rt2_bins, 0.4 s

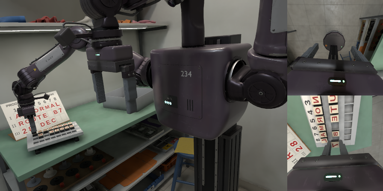R 441 -654 104, 0 0 -100, 17 99 0, 26. L 375 7 343, 0 0 -100, 0 -100 0, 110. Base. Camera 593 360 469, -63 -73 -27, -74 67 -8

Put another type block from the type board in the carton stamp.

0 129 129 121 128 129 125 211 128 128 128 128 128 128 0 128 128 128
